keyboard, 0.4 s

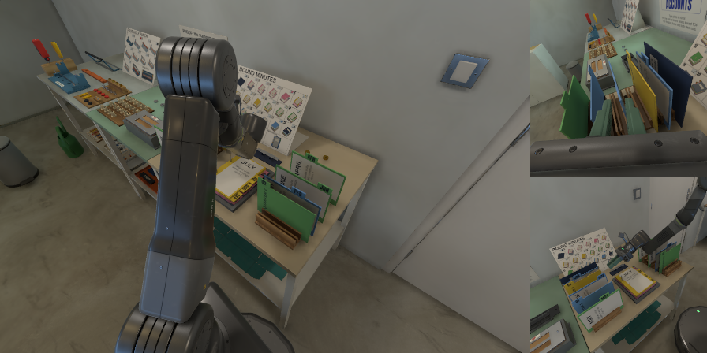R -188 480 761, -67 35 66, 74 21 64, 18. Base. Head -44 45. Camera 1462, 0 71 70, 100 0 0

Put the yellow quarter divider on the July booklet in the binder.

> d31 f42 w43 i1 q9 l11
